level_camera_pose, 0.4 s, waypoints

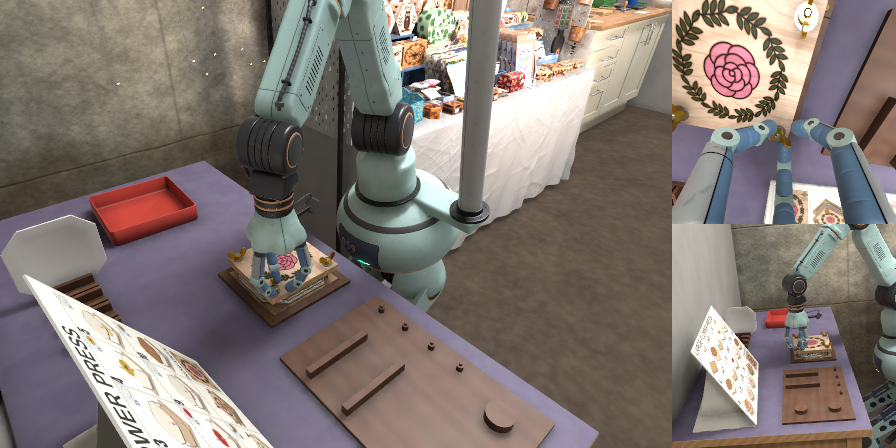R -90 494 573, -1 100 0, 41 1 -91, 20, tips 0 -18 147, 15 9 146, -16 9 146. Base. Camera 560, 1 54 84, 100 -1 0
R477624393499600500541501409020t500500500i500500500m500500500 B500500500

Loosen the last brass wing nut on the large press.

R477624395499600500598501480004t500502499m507497497 B499500500
